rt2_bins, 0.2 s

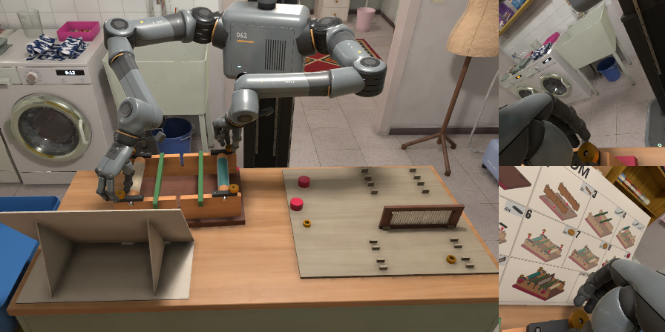R 698 -278 129, 4 -2 -100, 93 -35 4, 29, tips 17 24 123, 25 68 124, 6 70 124, -14 42 56. L 406 -46 130, -2 -3 -100, 69 72 -4, 29, tips 17 -24 124, 25 -68 125, 6 -70 124, -13 -42 57. Base. Camera 1439 229 839, -79 -16 -60, -21 98 1

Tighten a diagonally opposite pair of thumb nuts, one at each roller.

0 128 128 128 129 129 182 173 128 127 127 128 128 128 128 128 128 128 128 128 127 127 129 129 128 199 163 128 128 128 128 128 128 128 128 128 128 129 130 128 128 128
